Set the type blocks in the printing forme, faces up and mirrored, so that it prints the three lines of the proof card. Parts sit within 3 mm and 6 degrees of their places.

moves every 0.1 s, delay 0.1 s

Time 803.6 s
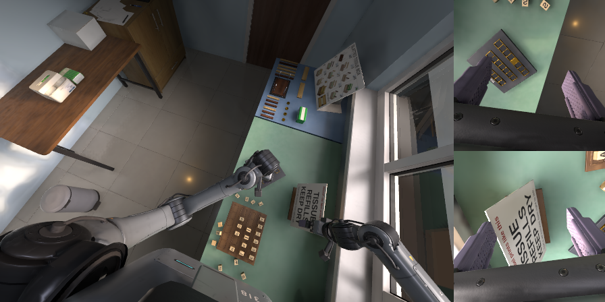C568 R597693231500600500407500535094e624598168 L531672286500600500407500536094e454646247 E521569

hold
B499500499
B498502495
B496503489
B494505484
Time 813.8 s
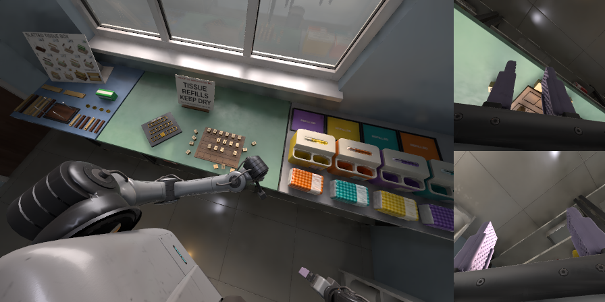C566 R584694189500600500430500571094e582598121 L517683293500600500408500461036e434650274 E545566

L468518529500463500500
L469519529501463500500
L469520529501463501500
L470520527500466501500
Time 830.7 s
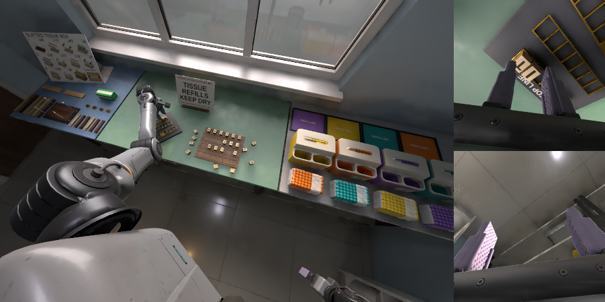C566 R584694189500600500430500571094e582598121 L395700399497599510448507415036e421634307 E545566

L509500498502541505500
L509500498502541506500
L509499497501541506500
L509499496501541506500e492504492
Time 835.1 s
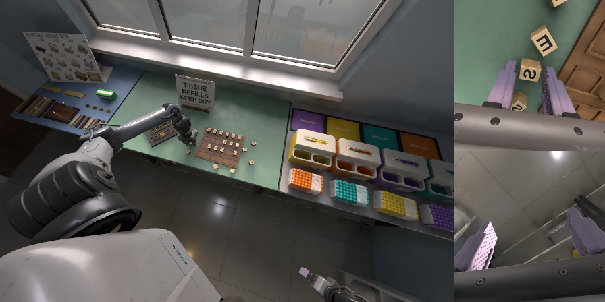C566 R584694189500600500430500571094e582598121 L444710354500600500599500487036e390617310 E545566

hold
L500500500500500500464
hold
hold
hold
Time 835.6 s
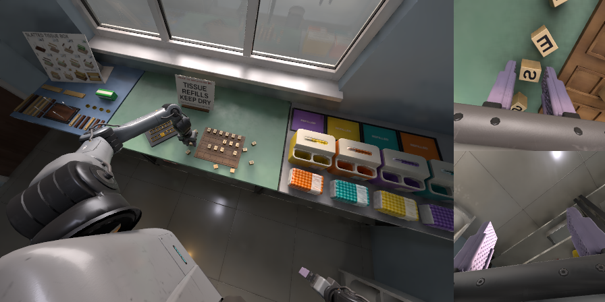C566 R584694189500600500430500571094e582598121 L444710354500600500599500487028e390617310 E545566

hold
hold
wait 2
L500488500e496490506
L500477500e492480511
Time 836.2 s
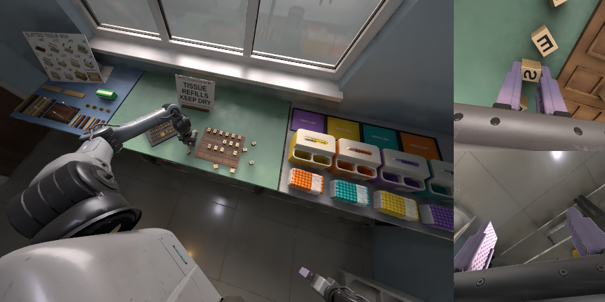C566 R584694189500600500430500571094e582598121 L444710353500600500599500487023e389616311 E545566

L499476502e493478512
L499482501499499500500e495480511
L498487502500493500500e495482509
L495490505501485499500e495484507
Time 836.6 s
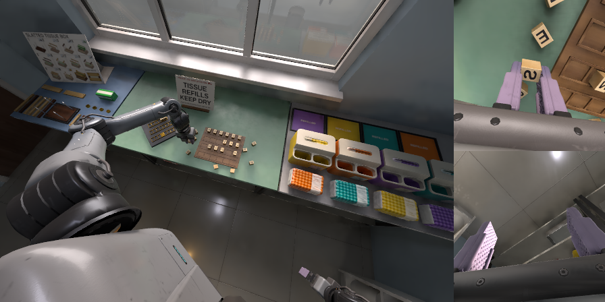C566 R584694189500600500430500571094e582598121 L443700354500600501600500492023e386607315 E545566

L491495509501476499500e495490502
L488499512501468499500
L486500513501462499500
L485500514502459499500
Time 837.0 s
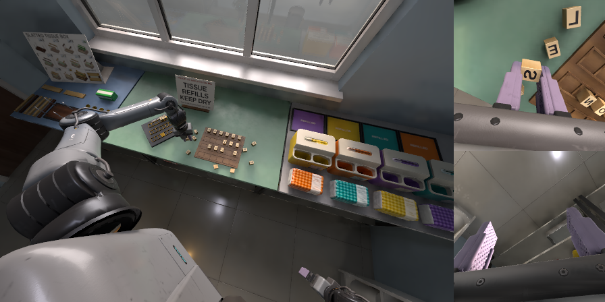C566 R584694189500600500430500571094e582598121 L439699358501600502595499530023e384604315 E545566

L484500515502459499500
L484500514501459499500
L484500514501458499500
L484500513501458499500
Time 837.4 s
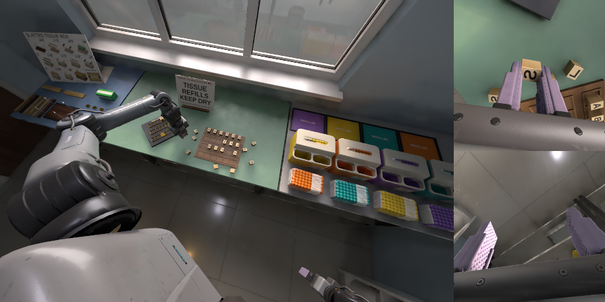C566 R584694189500600500430500571094e582598121 L432699365500600504558496581023e383605313 E545566

L484500513502458498500e499508494
L484499514502458498500
L483500512501458498500e499501499
L484500513501458498500e500497502
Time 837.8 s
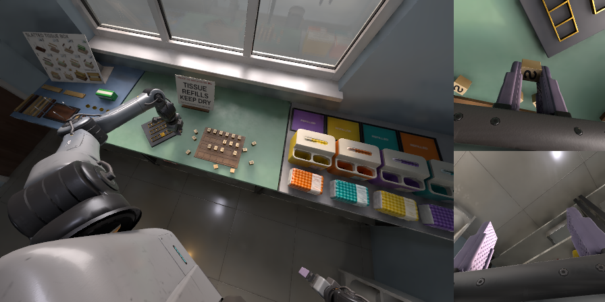C566 R584694189500600500430500571094e582598121 L425699371500600506497494600023e382607312 E545566

L484500513501458498500e501502500
L485499512501462498500e502506498
L491500506500477498500
L497500502500492499500
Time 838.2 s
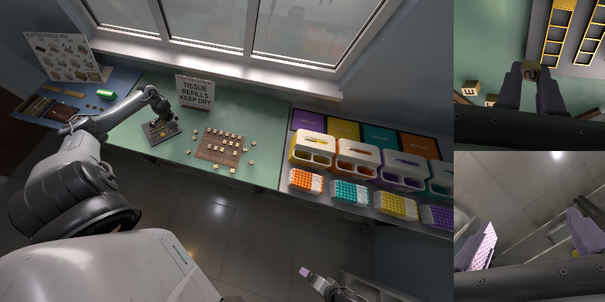C566 R584694189500600500430500571094e582598121 L418698376499600507442494581023e383608311 E545566

hold
hold
L493500505500482499500
L486500510500464498500
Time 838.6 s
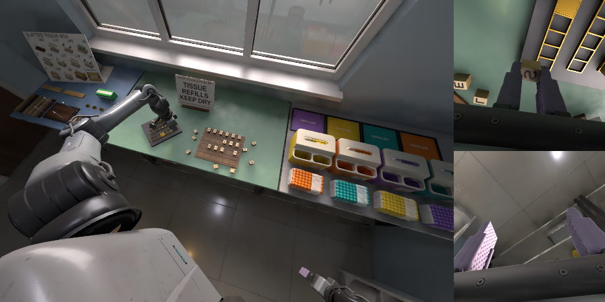C566 R584694189500600500430500571094e582598121 L417698376499600507436494577023e383609311 E545566

L484500512501459498500
L484500511501458498500
L485500510500458497500
L484500511500459497500
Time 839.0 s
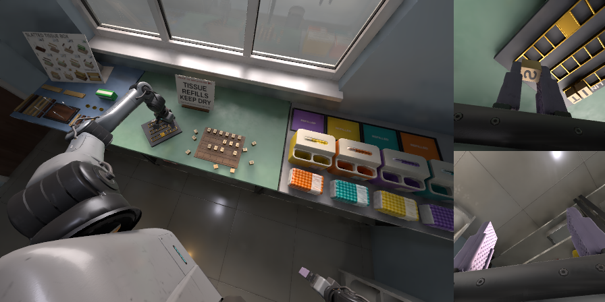C566 R584694189500600500430500571094e582598121 L410698381499600507403497523023e386612311 E545566

L484500511500459498500
L484500510500458498500
L484500510501458498500
L484500510500458498500
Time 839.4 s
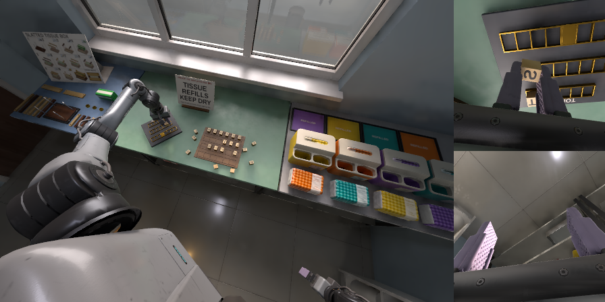C566 R584694189500600500430500571094e582598121 L403698386499600505409501460023e389613313 E545566

L485500510500459498500
L485499510500459498500
L484500509500458498500
L485500509499458498500
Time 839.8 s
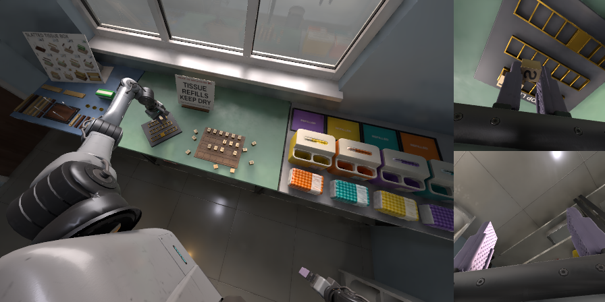C566 R584694189500600500430500571094e582598121 L396698390499600504451503413023e393613316 E545566

L485500509499459499500
L485500509499459499500
L486500508499461499500
L488500507499465500500
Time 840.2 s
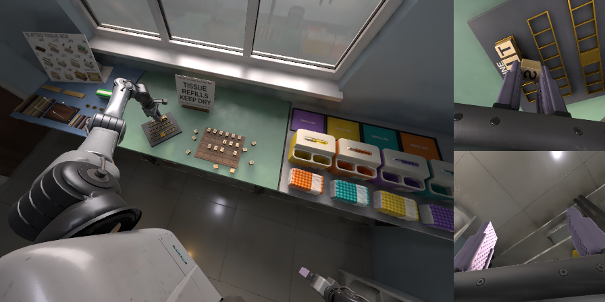C566 R584694189500600500430500571094e582598121 L390698394500600502514502401023e397609321 E545566

L490501505499472500500
L493503504500479500500
L495504502500488500500
L498505501500495500500
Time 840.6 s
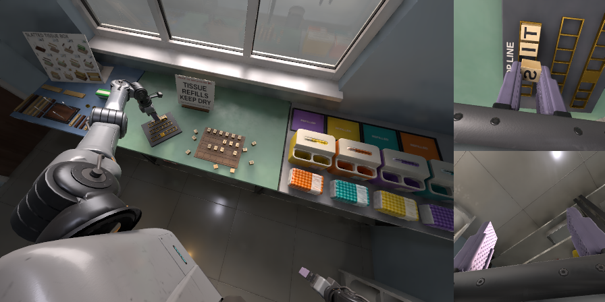C566 R584694189500600500430500571094e582598121 L386700396500600500552500414023e399607323 E545566

L499503501
hold
L500500500500500500500
hold
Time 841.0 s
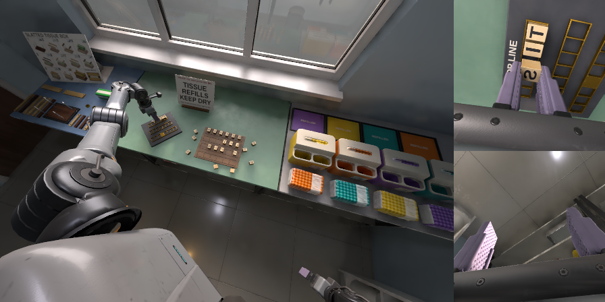C566 R584694189500600500430500571094e582598121 L386700396500600500553500415023e400607324 E545566

L500502500
L500509500
L500516500e507504501
L501516501e506506499
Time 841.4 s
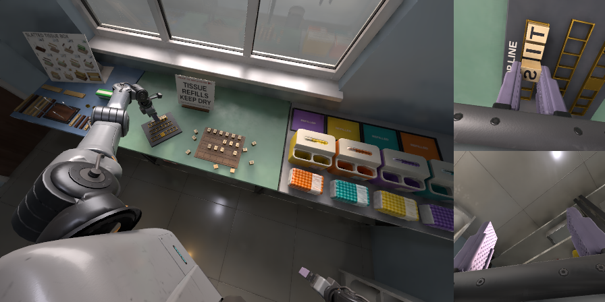C566 R584694189500600500430500571094e582598121 L386704396500600500553500415023e401608324 E545566

L500512500e505505499
L499506500e502502499
Le502503499
L500506498
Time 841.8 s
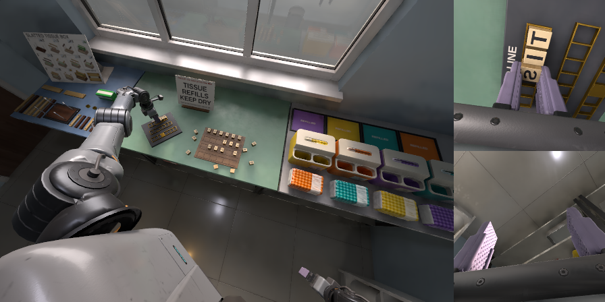C566 R584694189500600500430500571094e582598121 L386706397501600500553500415023e402609324 E545566

hold
L500505498
L500500498e498507495
L500493498e495510492
L500486499e494506493
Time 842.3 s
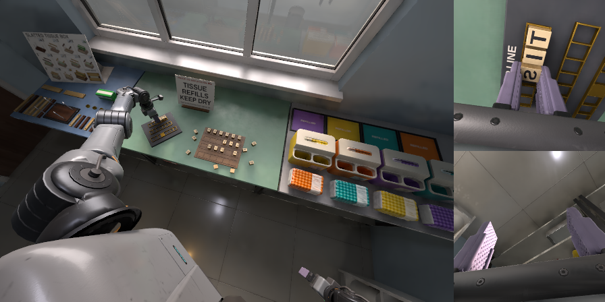C566 R584694189500600500430500571094e582598121 L386705396500600500553500415023e401611322 E545566

L499484500e494501496
L499490500e497499499
L500497500
hold
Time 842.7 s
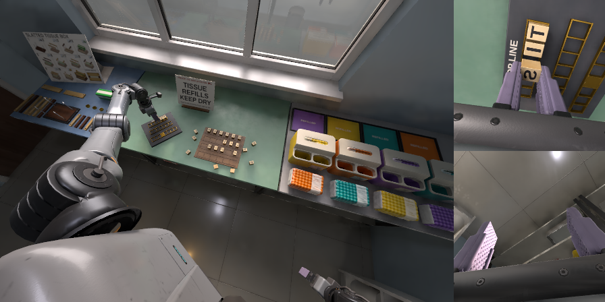C566 R584694189500600500430500571094e582598121 L386700396500600500553500415023e400611321 E545566

hold
L500509500
L500517500
L500516500
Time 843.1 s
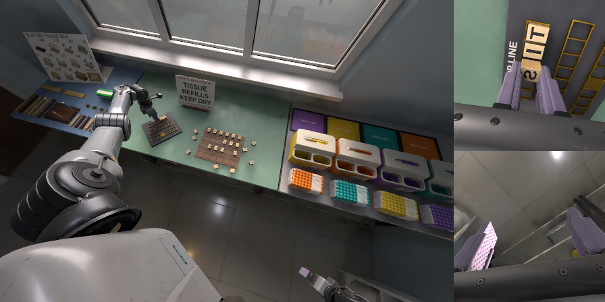C566 R584694189500600500430500571094e582598121 L386704396500600500553500415023e401611322 E545566

L500512501
L500506501
hold
hold
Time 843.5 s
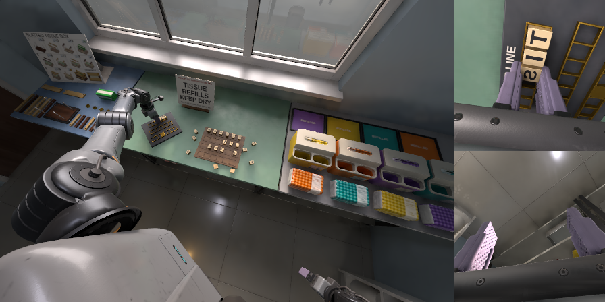C566 R584694189500600500430500571094e582598121 L386707396500600500553500415023e402611323 E545566

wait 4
L501501500500500500513
hold
hold
hold
